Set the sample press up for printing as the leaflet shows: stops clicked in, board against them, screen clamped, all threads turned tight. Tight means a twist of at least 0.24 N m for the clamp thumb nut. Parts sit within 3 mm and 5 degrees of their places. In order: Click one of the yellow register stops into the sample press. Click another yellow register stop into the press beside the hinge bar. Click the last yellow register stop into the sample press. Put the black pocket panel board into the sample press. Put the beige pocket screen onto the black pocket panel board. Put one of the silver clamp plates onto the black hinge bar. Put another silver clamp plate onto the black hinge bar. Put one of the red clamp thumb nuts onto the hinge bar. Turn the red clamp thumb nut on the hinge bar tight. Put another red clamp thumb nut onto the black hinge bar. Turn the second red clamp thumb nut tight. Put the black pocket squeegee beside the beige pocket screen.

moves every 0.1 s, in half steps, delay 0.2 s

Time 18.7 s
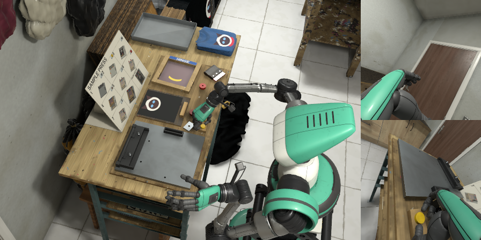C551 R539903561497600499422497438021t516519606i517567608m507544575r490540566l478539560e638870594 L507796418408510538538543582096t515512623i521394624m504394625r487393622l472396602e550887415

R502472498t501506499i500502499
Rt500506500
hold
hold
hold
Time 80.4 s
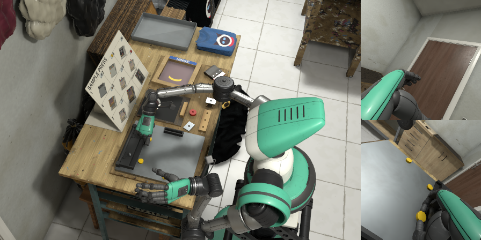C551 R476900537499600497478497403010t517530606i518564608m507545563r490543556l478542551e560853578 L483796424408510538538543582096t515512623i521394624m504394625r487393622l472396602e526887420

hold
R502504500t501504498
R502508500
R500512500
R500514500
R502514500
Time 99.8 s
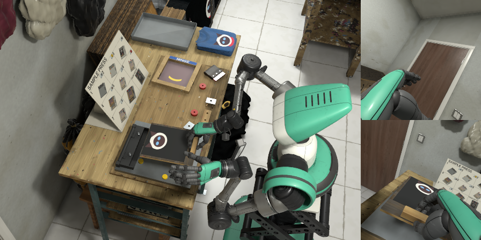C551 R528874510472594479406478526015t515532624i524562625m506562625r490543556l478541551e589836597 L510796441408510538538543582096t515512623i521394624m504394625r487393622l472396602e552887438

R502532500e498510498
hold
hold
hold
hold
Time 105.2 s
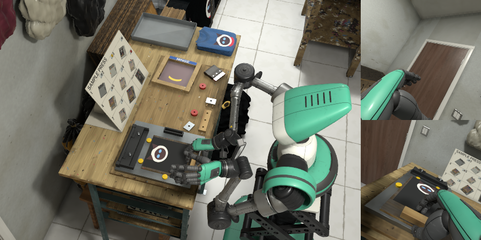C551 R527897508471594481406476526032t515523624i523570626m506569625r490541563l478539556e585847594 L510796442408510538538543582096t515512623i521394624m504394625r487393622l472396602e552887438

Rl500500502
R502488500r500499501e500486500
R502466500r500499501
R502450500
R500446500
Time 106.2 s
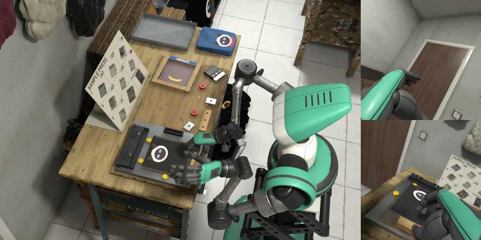C551 R528885508471594481406476526030t515524624i523569625m506569625r490540566l478539559e585841594 L510796442408510538538543582096t515512623i521394624m504394625r487393622l472396602e552887438

hold
hold
R502500498
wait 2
R500500500
hold
R501500518501502508500t500497500i501504500m500504500
R504496546504506520500e529498532
R506494574504508530500t500497500e548500548
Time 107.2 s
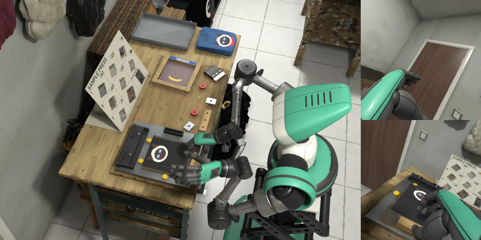C551 R528885508470594481407476526030t515524624i523569625m506569625r490540566l479539559e585841594 L510796442408510538538543582096t515512623i521394624m504394625r487393622l472396602e552887438

R507494590507510534500e561508557
R508496598509510533500e571514559
R506494604510510529500e581512556
R505494608514510521500e589506553
R505494610515510513500e592502545
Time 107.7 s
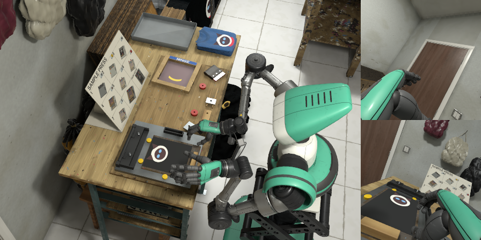C551 R529883530445583490419450531037t515521624i524573625m506573625r490540566l479539559e598843606 L510796442408510538539543581096t515512623i521394624m504394625r487393622l472396602e553887438

R503494610517510507500e593500539
R503494610518510505500e595502533
R501494610518508503500
R501494610516508499500
R501498610516508497500
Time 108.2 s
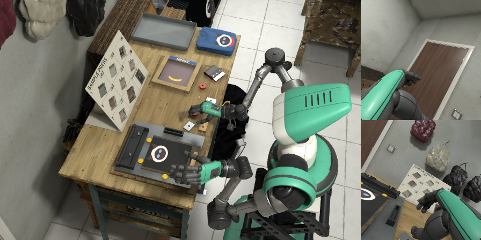C551 R529882557437578505427439529037t515521624i524573625m506573625r490540566l479539559e623844618 L510796442408510538539543581096t515512623i521394624m504394625r487393622l472396602e552887438

R501498610516508497500
R501498610516508495500
R501498610513508493500
R499498610509508487500
R499498612506506479500
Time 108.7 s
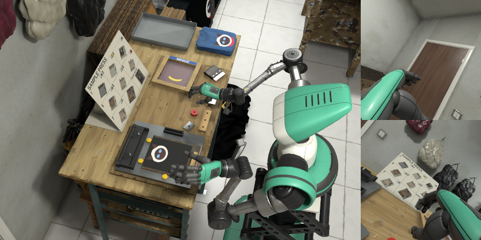C551 R530881590441577523426437524037t515521624i524573625m506573625r490540566l479539559e645846621 L510796442408510538539543582096t515512623i521394624m504394625r487393622l472396602e552887438

R497498613502506474500
R497498613499508468500
R496498607495508464500
R496498597491508465500
R495500589491508465500
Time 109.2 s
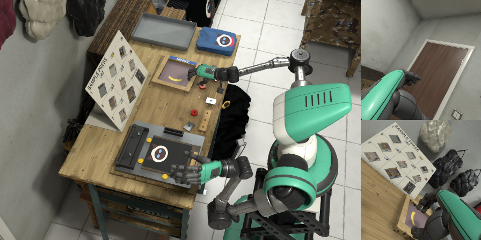C551 R530881621462588528415454528037t515521624i524573625m506573625r490540566l479539559e653846620 L510796442408510538538543582096t515512623i521394624m504394625r487393622l472396602e552887438

R495504583489506463500e448478504
R497516566489506469500e454480504
R499532542494504480500e468488501
R500536522499502490500
R499516508
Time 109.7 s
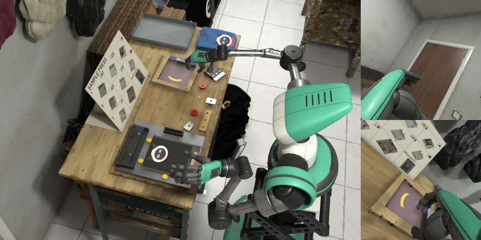C551 R530884641491598519408485536037t515521624i524573625m506573625r490540566l479539559e642841621 L510796442408510538538543582096t515512623i521394624m504394625r487393622l472396602e553887438

hold
R502500498500500500500
R502500500
hold
R500514500500498500500
R500540500500496500500
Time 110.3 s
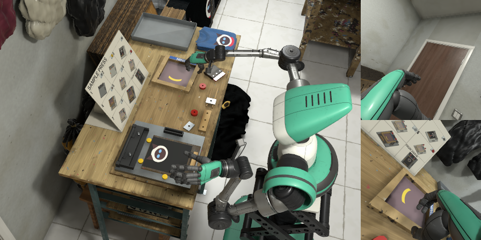C551 R530888643494598519408487536037t515521624i524573625m506573625r490540566l479539559e640841621 L510796442408510538538543582096t515512623i521394624m504394625r487393622l472396602e553887438

R502554500500494500500
R502550500
R500540500500498500500
R500534498
R500522498
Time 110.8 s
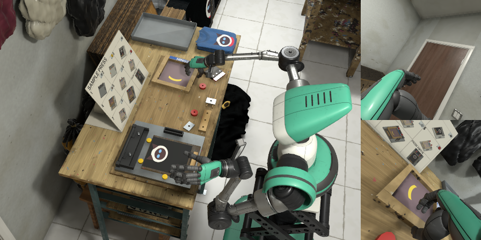C551 R530897643494598519406488533037t515521624i524573625m506573625r490540566l479539559e640843621 L510796442408510538538543582096t515512623i521394624m504394625r487393622l472396602e553887438

R502510500
hold
hold
hold
R500502502t501505500i500496500m500495500
R500498502
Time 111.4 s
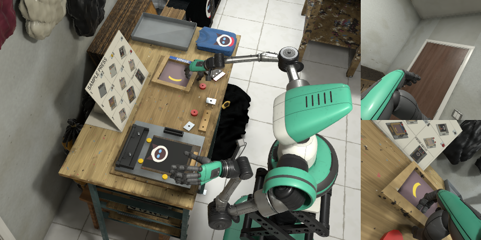C551 R530902643494598519406488533036t514522624i524573625m506573625r490540566l479539559e639844621 L510796442408510538538543582096t515512623i521394624m504394625r487393622l472396602e553887438

Rm500495500
Rt500504500i500496500m500495500
R500496498t500504500m500495500
Ri500496500m500499500
Rt500504500i499496500m500500499
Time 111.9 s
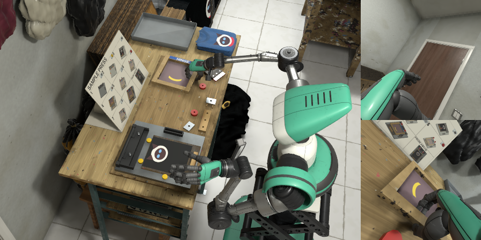C551 R530902643494598519406488533025t515527624i524567625m506567626r490540566l479539559e640844621 L510796442408510538538543582096t515512623i521394624m504394625r487393622l472396602e552887438

Rt500500499i499501500m500498499
Rt501509497i499497499m500493498r500501499
Rt502519494i499492497m499489496r500500497l500500497
Rt503526491i499487496m499486495l501500497
Rt502525491r500500497
Rr500500497l501501498
Ri498489497r500500497l501501498
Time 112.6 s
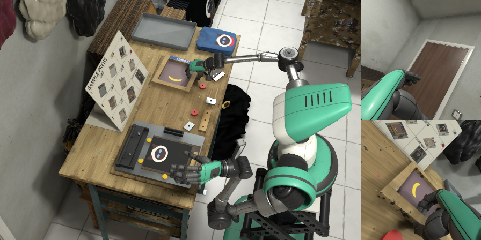C551 R530901643494598519406488533020t515530624i524565625m506565625r490540563l479539557e640844621 L510796442408510538538543582096t515512623i521394624m504394625r487393622l472396602e553887438

Rr500500497l500500498
Rr500500497l500500498
R500496500
R500482500r500501498l500501498
R500464500
R500452500
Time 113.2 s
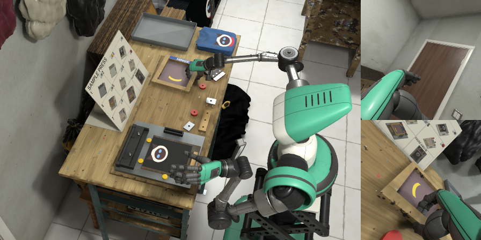C551 R530901643494598519406488533019t515530624i523565625m506565625r490540559l479540553e640844621 L510796442408510538538543582096t515512623i521394624m504394625r487393622l472396602e553887438

R502452500m500485493r499501499l500501499
R500464500
R500484500
Rt503522492i498487495r500501499
hold
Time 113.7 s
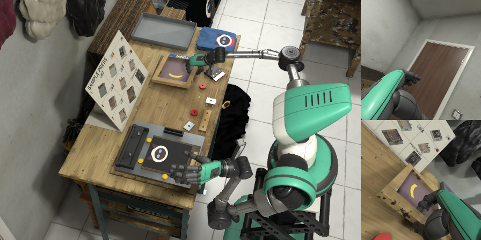C551 R530891643494598519406488533020t514531623i524566625m507566626r490541557l478542551e640843621 L510796442408510538538543582096t515512623i521394624m504394625r487393622l472396602e553887438

R500494496
R497472484500494502500
R489448469500486502500
R484444445502474502500
R478452426502466502500e490486501
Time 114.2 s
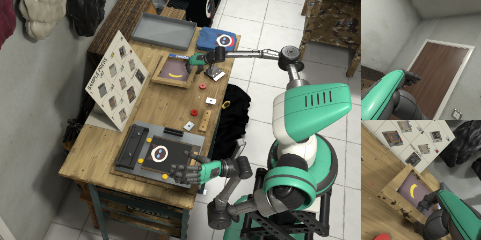C551 R530889642494598518406488531020t515531623i523565625m507566626r490542556l478542551e640842621 L510796442408510538538543582096t515512623i521394624m504394625r487393622l472396602e553887438

R473460418500462502500e484482499
R473460418500462502500
R475464418500462500500
R476466420500462500500
R473468418500462502500
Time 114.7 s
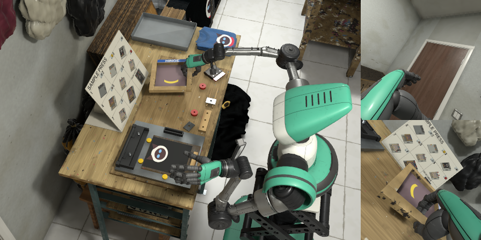C551 R523877623488598516401488502019t515531623i523565625m507566626r490542556l478542551e637839620 L510796442408510538538543582096t515512623i521394624m504394625r487393622l472396602e553887438

R473472418498462502500
R473476418498462500500
R474480420500462500500i499488496m498484492r500501500e457484491
R474482420500462502500e457484489
R474484420498464502500e455490486
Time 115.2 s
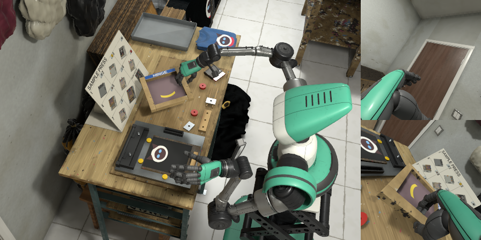C551 R516870601484598511406488468019t515531623i523565625m507566626r490542556l478542551e628836619 L510796442408510538538543582096t515512623i521394624m504394625r487393622l472396602e553887438

R475490418498462502500e455494486
R475494418498462502500
R473498418500462500500
R474500420500462500500
R473502418498462500500
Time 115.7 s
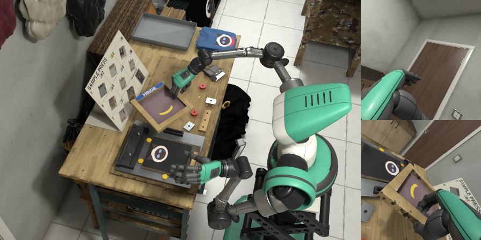C551 R509867579481598505423488437019t515531623i524565625m506566626r490543556l478542551e615833615 L510796442408510538538543582096t515512623i521394624m504394625r487393622l472396602e552887438

R473506418498464502500t504522493e441502467
R473508418498464502500
R474510420500462502500
R476514420500462500500
R476522424498464500500
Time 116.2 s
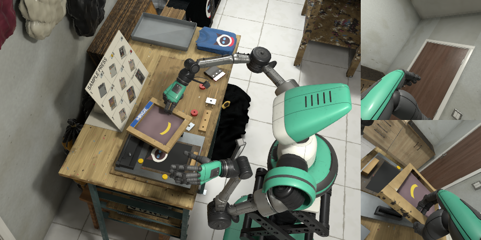C551 R501868557480598498449488415020t515531624i524565625m506566626r490543556l478542551e599834606 L510796442408510538538543582096t515512623i521394624m504394625r487393622l472396602e552887438

R484534447498476500500
R492540473498488502500e478514482
R497526490498496502500e494508494
R502508498
hold
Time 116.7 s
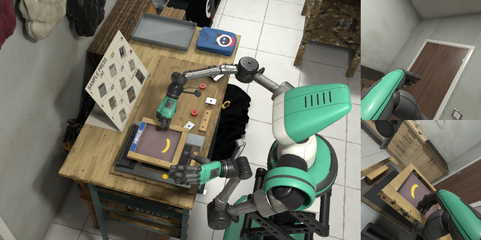C551 R496875541482598494473489404020t515531624i524565625m506565626r490543556l478542551e586839595 L509796442408510538538543582096t515512623i521394624m504394625r487393622l472396602e552887438

hold
R500496502498500500500
hold
R504510500494498502500
R510534499488498505500
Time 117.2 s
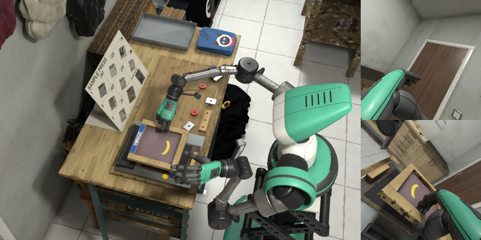C551 R496878541481598493474488404020t516531624i524565625m506565626r490543556l478542551e586839595 L510796442408510538538543582096t515512623i521394624m504394625r487393622l472396602e553887438

R512550501484498505500
R512552503484496505500
R510540501
R504528500494498502500
R500520498
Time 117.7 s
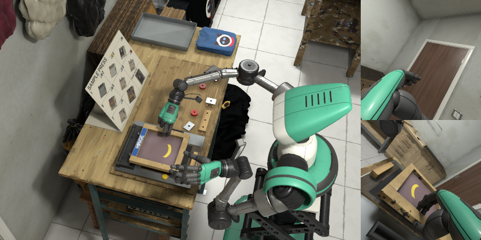C551 R498885541479597485476480405020t516531624i524565625m506565626r490543556l478542551e589847599 L510796442408510538539543582096t515512623i521394624m504394625r487393622l472396602e553887438

R500518498498500500500e496502498
R500516500
R496510502
R494504502500500500500
R494500500
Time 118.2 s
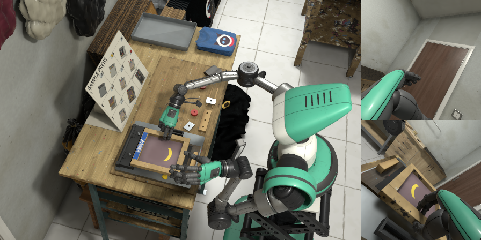C551 R498893540478596482477477405020t516531624i524565625m506565626r490543556l478542551e590850599 L510796442408510538538543582096t515512623i521394624m504394625r487393622l472396602e552887438

R496502500
R498504500502500500500t502522492
R500504500
R500502500502500500500
hold
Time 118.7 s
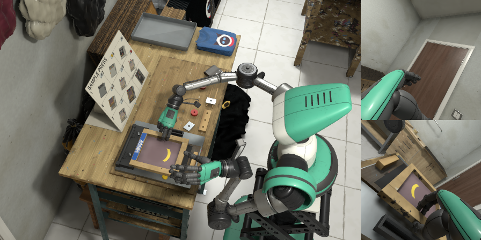C551 R497895541478596483477478405020t516531624i524565625m506565626r490543556l478542551e588850598 L510796442408510538538543582096t515512623i521394624m504394625r487393622l472396602e552887438

hold
R500502500500500500500t501511497i499494498m499492497
Rt500501500i500500501m500500501
Rt500499500i500501500m500501500
Rt500499500i500501500m500502500
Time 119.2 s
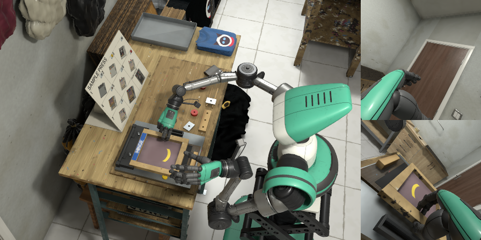C551 R497895541479597485477480405020t516530624i524566625m506566626r490543556l478542551e588850597 L510796442408510538538543582096t515512623i521394624m504394625r487393622l472396602e552887438

Rt500498500i500502499m500502499
Rt500498500i500503500m500502500
Rt500495500i500504500m500504499r500499502l500498502
Rr500498506l501497503
Ri500501500r500499505l501498505
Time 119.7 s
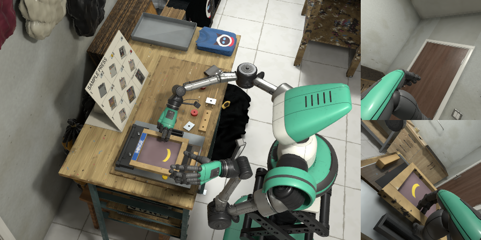C551 R497895541479596485477480405027t515527624i524569625m506569626r490543556l478542551e588850597 L510796442408510538538543582096t515512623i521394624m504394625r487393622l472396602e552887438

Rr500499503l500500504
Rt500498500r500500502l500500503
R500496500m500499500r500500502
Rt500498501r500500502l500500502
Rr500500502
